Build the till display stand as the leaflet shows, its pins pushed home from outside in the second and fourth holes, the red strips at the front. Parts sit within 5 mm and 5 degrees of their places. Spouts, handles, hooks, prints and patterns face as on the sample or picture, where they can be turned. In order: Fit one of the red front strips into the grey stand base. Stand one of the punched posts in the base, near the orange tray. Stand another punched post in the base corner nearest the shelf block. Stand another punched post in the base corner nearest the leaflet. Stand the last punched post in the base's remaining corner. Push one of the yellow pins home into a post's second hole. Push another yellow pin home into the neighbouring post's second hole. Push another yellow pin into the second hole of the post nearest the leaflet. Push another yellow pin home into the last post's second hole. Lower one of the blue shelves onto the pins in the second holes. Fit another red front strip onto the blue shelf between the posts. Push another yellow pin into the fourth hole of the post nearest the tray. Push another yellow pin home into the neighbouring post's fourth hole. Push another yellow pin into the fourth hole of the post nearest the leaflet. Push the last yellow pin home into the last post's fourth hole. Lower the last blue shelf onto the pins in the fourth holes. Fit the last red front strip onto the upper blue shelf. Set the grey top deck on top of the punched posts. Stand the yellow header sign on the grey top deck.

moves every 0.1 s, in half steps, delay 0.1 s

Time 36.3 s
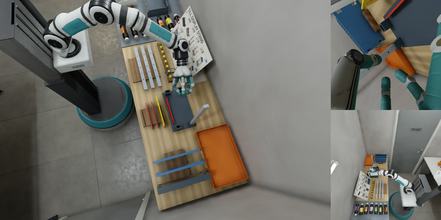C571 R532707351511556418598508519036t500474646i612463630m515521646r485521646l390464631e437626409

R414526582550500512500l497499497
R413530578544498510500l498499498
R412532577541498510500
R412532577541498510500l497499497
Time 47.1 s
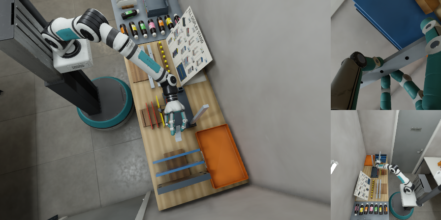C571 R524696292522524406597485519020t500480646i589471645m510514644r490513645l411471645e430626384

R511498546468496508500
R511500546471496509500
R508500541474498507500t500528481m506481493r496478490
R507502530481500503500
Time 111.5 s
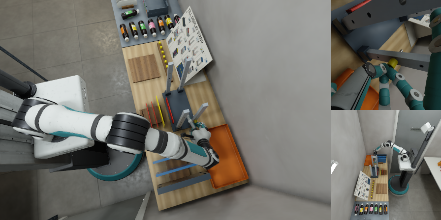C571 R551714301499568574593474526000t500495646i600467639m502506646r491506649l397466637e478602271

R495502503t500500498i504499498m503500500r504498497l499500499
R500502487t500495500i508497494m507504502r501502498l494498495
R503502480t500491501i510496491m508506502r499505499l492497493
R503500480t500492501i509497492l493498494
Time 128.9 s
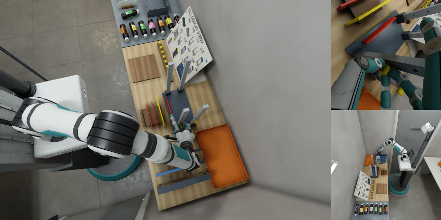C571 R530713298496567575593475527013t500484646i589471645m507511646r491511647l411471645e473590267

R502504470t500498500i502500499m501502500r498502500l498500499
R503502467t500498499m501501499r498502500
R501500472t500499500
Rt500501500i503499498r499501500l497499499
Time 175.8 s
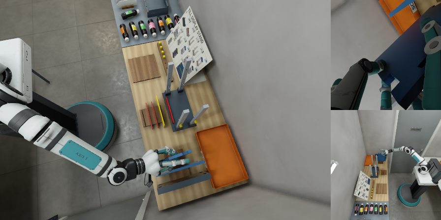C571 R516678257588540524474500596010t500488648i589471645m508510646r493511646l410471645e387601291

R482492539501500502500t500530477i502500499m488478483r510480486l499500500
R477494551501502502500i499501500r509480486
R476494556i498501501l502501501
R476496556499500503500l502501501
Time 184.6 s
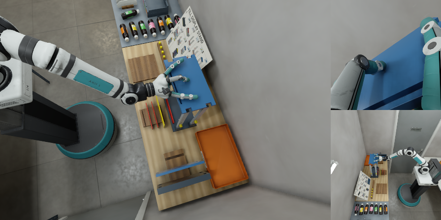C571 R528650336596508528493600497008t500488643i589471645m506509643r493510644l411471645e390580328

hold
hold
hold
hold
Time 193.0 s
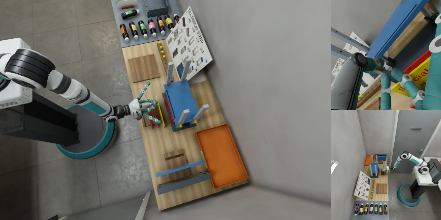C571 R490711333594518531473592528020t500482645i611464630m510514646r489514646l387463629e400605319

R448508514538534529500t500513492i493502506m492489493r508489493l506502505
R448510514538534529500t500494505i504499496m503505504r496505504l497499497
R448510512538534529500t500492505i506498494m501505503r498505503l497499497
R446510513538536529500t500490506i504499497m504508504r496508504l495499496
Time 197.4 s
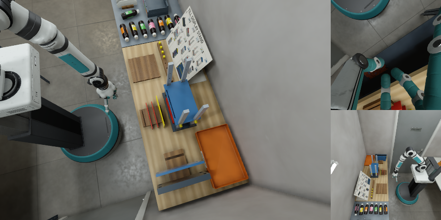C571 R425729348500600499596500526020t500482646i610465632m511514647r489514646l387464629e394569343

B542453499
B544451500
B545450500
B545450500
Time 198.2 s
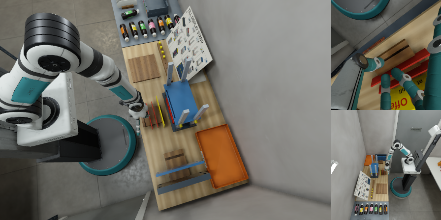C571 R472730318500600500596501526020t500482646i610465632m511514647r489514646l387464629e440569313

B527471500
B521478500
B514485500
B506492500
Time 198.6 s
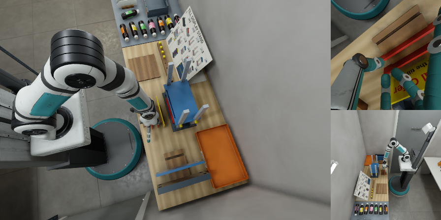C571 R486730308500600500597501526020t500482646i610465632m511514647r489514646l387464629e457569302

hold
hold
hold
hold
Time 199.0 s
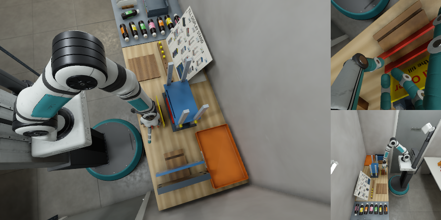C571 R486729308500600499597500526020t500482646i610465632m511514647r489514646l387464629e457569302

R501500497
hold
hold
hold
R491502509
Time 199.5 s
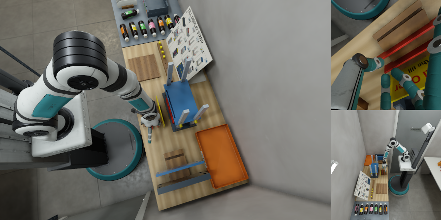C571 R486729308500600499597500526020t500482646i610465632m511514647r489514646l387464629e457569302

R485506522501500502500
R483506532
R485506535
R486508537
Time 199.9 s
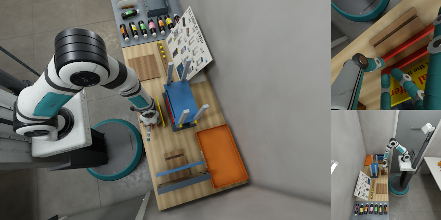C571 R484731313499600500597501526020t500482646i610465632m511514647r489514646l387464629e457570305

R489512535
R493516533
R496514527
R499508514
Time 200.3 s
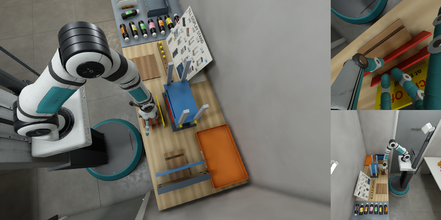C571 R482734321499600499597501526020t500482646i610465632m511514647r489514646l387464629e458572312

R497502504
hold
hold
hold
hold
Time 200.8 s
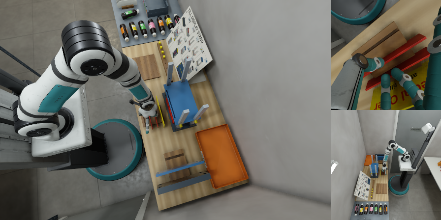C571 R482735323499600500597501526020t500482646i610465632m511514647r489514646l387464629e458574313

R500498496
hold
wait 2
R499506498
R499516498
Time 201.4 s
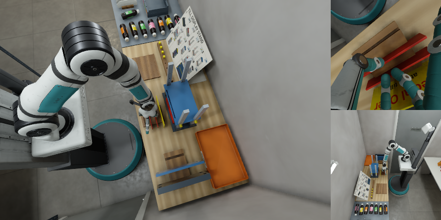C571 R482735323499600500597501526020t500482646i610465632m511514647r489514646l387464629e458574313

R499526498498498501500
R499532498t500501501i503499497m499498500r501500501
R499526498t500505501m497496500r503497501
R499516498t500505500m497496500
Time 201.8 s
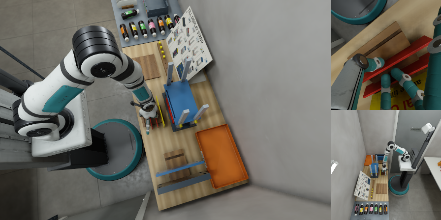C571 R482741323498600499596502527019t500482647i610465632m510514647r490514647l387464629e461578315

Rt500506499m496495499r503495499
Rt500506499m496495499r504495499
Rt500505500m497496500r503495500
Rt500505500m497496500r503496500
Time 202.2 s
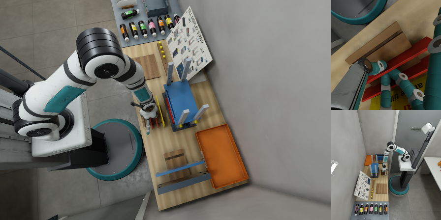C571 R482742323498600499596502527006t500489647i610465632m507509647r493509647l387464629e462580315

Rt500499499m499500499r505494501
R498494496t500506496m496495496r505494497
R496476497t500517489i500499500m490487490r510487489l503501502
R497456499t500526481i497501502m485480483r515481480l506502505
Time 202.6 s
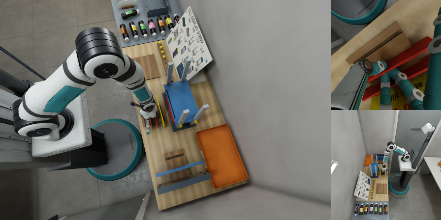C571 R482741323498600499596502527003t500490647i610465632m507507647r494507649l387464629e462580315

R499456498t500527480i494502505m484479481r516479479l506502505
R499470498i494502505l506502505
R499484498i494502505l506502505
Ri494502504l506502504
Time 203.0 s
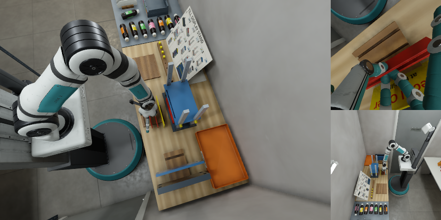C571 R482734323499600499596502527001t500492646i605466636m505507646r494507647l395466636e458573313

Ri496501503l506502504
Rr516480481l507502504
R501494497i497501502m484478481l507502504
R506476499503502501500t500525481i499500500l507502504
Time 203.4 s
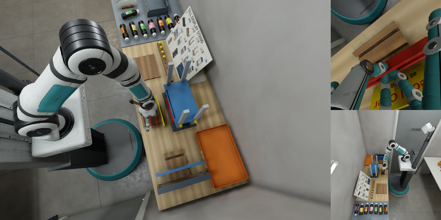C571 R482733323498600499596502527001t500492646i600467640m505507646r494507647l402469641e457573313

R514456501504502500500l507502504
R531438504506502494500i499500501
R548428508509502491500i496502503m484478480
R554424512510502490500i496501502
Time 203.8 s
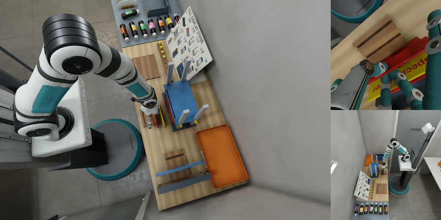C571 R487723324501600502597499526001t500492646i599468641m505507646r494507647l410471645e453567310

R556424511512502489500i501500499
R555422509513502486500
R553422510515500485500
R556432511513500486500
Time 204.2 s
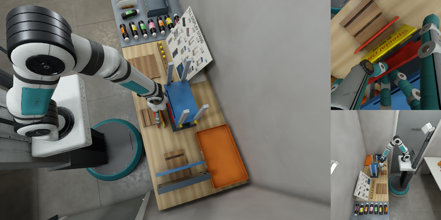C571 R500707327510599511596488524001t500492646i594470644m505507646r494507647l410471645e444558304

R559446512511500487500r515481482l501500500
R554474512508500489500
R544496510505500493500
R525504505503500496500
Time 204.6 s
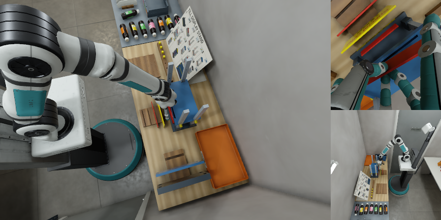C571 R512698330518597518595478523001t500492645i595469644m505507646r494507647l411471645e441556302

Rm483477479
hold
hold
hold
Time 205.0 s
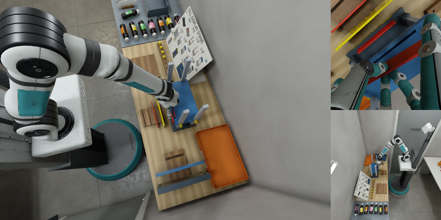C571 R514698331519596519595477522001t500492646i595469643m505507646r494507647l411471645e443557302

hold
R498504501502500499500
R498510501504498498500
R497510499
R499506498t499525481m483477478r515482483
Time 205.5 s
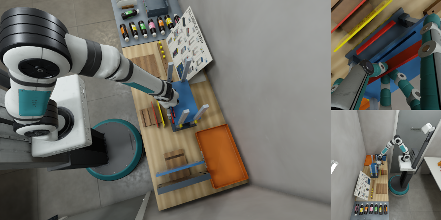C571 R514700331520596521594476523001t500492646i595469643m505507646r494507647l411471645e444558302

R499504498
R497504499
R494502497
R493502495499500503500
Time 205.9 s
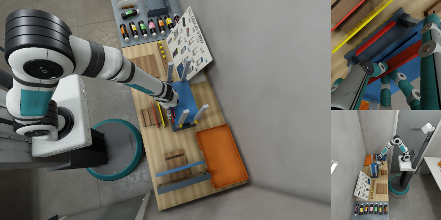C571 R514701331520596521594476523001t500492645i595469643m505507646r494507647l411471645e445558302

R499502498497498515500
R507504501493496529500
R512506496490496528500
R510508493489498517500t499525481m483476477r515482484
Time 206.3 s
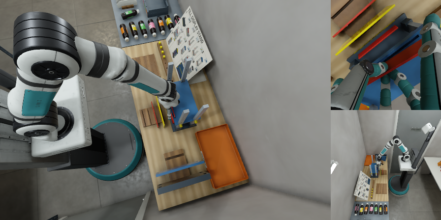C571 R514702331509598518596487525001t500492645i595469643m505507646r494507647l411471645e448561303

R503508496485500506500t499525481
R496508502484500500500t499525481
R497508506486500496500t499525482
R498508508488500495500t499525482
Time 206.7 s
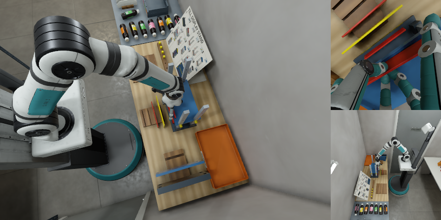C571 R515705331501600508596497526001t500492645i595469643m505507646r494507647l411471645e451564306

R497506504t499525482
Rt498525481
R498500496500500500500t498525481m482476476
Rt498525481r515483485
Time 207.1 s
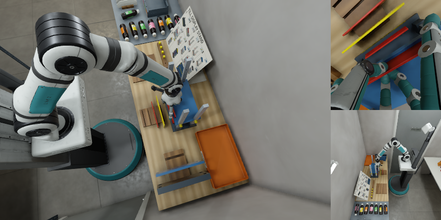C571 R515706332503600502596496527001t500492646i595469643m505507646r494507647l411471645e451565308

Rt498525481
Rt499519486i504499497m486481483r511487489
Rt500507496i501500499m495493495r504495497
Rt500499500i501500500m501500500r500500499
Rr500501500
Ri502499499m500500499r500500499
Rt500500499m500500499r500500499
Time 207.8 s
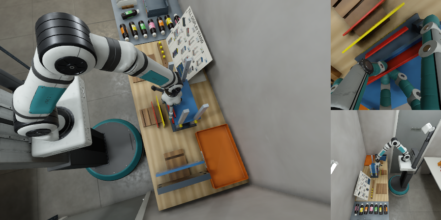C571 R515706332503600502596496527005t500490646i594470644m506508647r493509648l411471645e451565309

Rt500497499i503499498m501502499r498503499l496499498
Rt500493500i508497495m503505500r497505500l489497494
Rt500492500i513496491m503504500r498504499l487496492
Rt500496501i509497493l487496492
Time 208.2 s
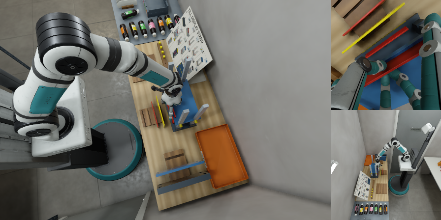C571 R515706332503600502596496527011t500487646i597469642m507510646r491511647l407470643e451565309

Ri507498494r500501500l489496492
Ri508497493l491497494
Rl492497494
R499494498
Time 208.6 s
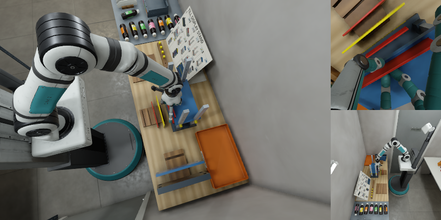C571 R515706332503600502596496527017t500483647i608465634m509513646r490514647l392465634e451565308

R499488498
R499470498l499500499
R496452502503498501500t500498500m501502500r499501500l498500498
R496434518507488501500t500495500m503504500r497504500
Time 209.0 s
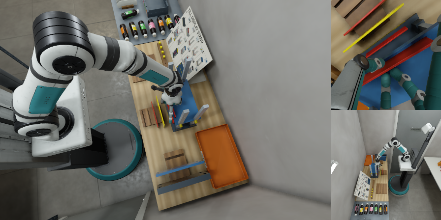C571 R515703332503600502596496527017t500483647i612463630m509513646r490514647l389464631e450564308

R494422535513478502500t500496500l497499497
R500406543517470502500
R512392543519464501500
R524384537518458499500
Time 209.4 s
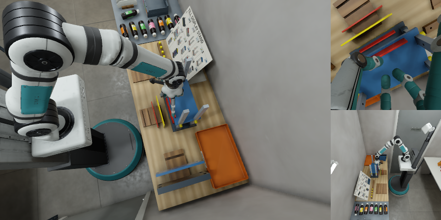C571 R515687339501599511592494540026t500479647i612463630m512517646r487517647l389464631e442557306

R534384534518454499500
R535388540514450497500
R529394555511446494500
R515412574509444491500
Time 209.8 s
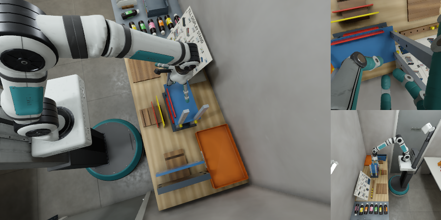C571 R521662348497597522573487567027t500479647i612463630m512517646r487517647l388464630e438554304

R504436591506442490500
R498474606504442486500
R495510614503442485500
R492542611503446485500
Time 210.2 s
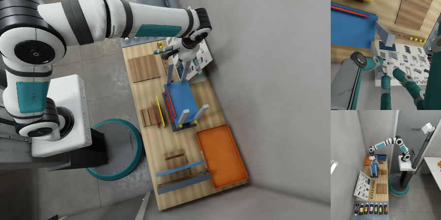C571 R523649371494597524531479593027t500479647i612463630m512517646r487518647l388464630e441559313

R485562603503450485500
R479576591502452483500
R475584584503454480500
R474590578505456479500
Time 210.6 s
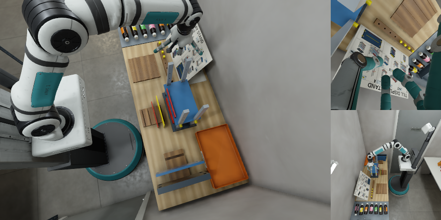C571 R520663394496597523491477597027t500479647i612463630m512517646r487518647l388464630e444567325

R473596571505456479500
R475602563505456479500
R475606559507456478500
R475608554507454476500
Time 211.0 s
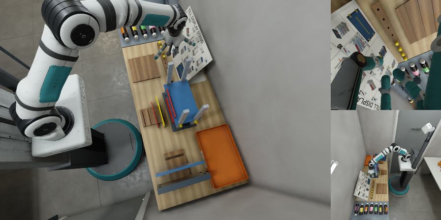C571 R515682408502597525460478589027t500479647i612463630m512517646r487518647l388464630e446573333

R475610550507454476500
R475612547507456476500
R475612547506456474500
R475608547506458474500
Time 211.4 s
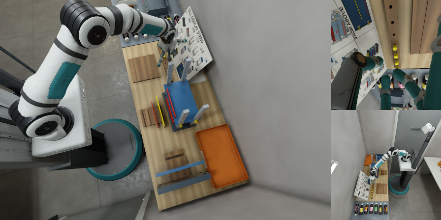C571 R510706420508595531429484568027t500479647i612463630m512517646r487518647l388464630e448585343

R474602545505460475500
R479584536505468479500
R485562524503476485500
R492530511502488490500
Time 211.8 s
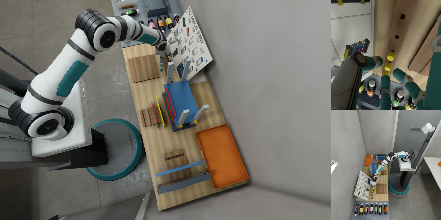C571 R505728431514592537410496544027t500479647i612463630m512517646r487518647l388464630e448599351

R496508502
R498498496502500499500
hold
hold
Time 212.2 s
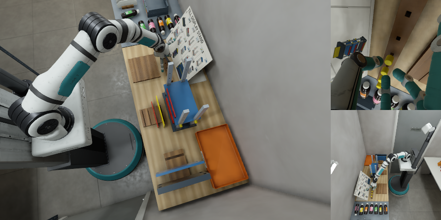C571 R504733433516591539408500538027t500479647i612463630m512517646r487518647l388464630e448603353

hold
hold
R501504497
R503514496
R501524497
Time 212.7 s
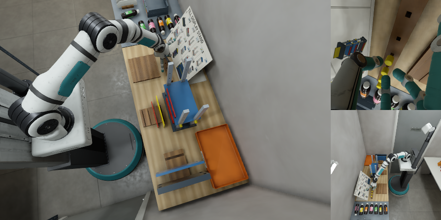C571 R505734433516591539408500538027t500479647i612463630m512517646r487518647l388464630e449604353

R501526497t500502500m499499500r502498500l499500499
R499518498t500505500m498497500r503495500
R499506498t500505500
Rt500505500m497496500r504495499
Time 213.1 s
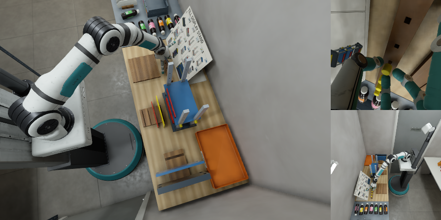C571 R505738433516591539408500538023t500481647i612463630m512516646r488516647l389464631e449608354

Rt500505500m497496500r504495499l498499498
R498498496t500505500m497496500r504496500
Rt500501500m500499500r501499500
R498494496t500510493i499501501m495492494r506492494l501500500
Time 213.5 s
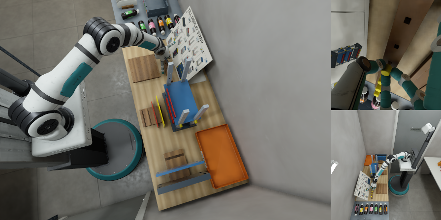C571 R505739433516591539408500538013t500486648i612463630m509513647r492511648l388464630e449608354

R498488496t500520486i496501503m489485488r511485487l503501503
R499470498t500527479i494502506m485480483r514480482l506502505
R499456498t500525481i494502505r513481484l506502505
R499458498i494502505m486481485r513482485l506502505
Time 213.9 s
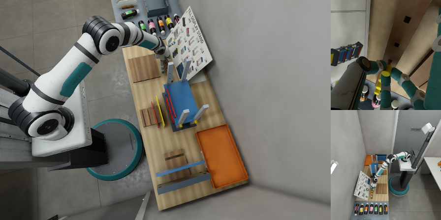C571 R505736433516591539408500538010t500488646i609465633m508512646r493509645l392465634e449606353

R498472496i494502505l506502505
Ri494502504l504501503
R499494498t500524483i494502504
hold
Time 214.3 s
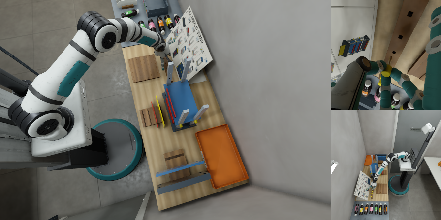C571 R505730433516591539408500538009t500488645i602467639m508512646r493510645l399467639e448601352

Ri495502503
hold
hold
R502472492500506504500i496501502m487480484
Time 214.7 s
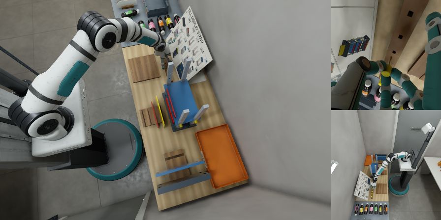C571 R505730433516591539408500538009t500488645i596469642m508512646r493510645l400467640e448601352

R508444485500512509500
R517414477500516513500
R527396470499522519500i497501501l501500500
R538386468498526522500
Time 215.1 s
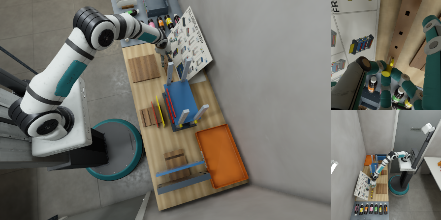C571 R507720430514592538411494545009t500488645i592470644m508512646r493510645l400467640e448594349

R543386470498526522500
R547388470498526522500i499500500l504502502
R550390466499528523500l506502503
R554392464500528525500
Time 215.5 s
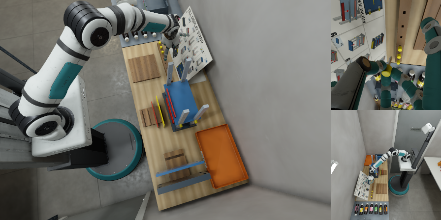C571 R516696424506594535424482562009t500488645i589471645m508512646r493510645l402468641e449584341

R554392462502528524500l506502503
R553396455502526524500
R554400448503526523500
R558410439507526521500
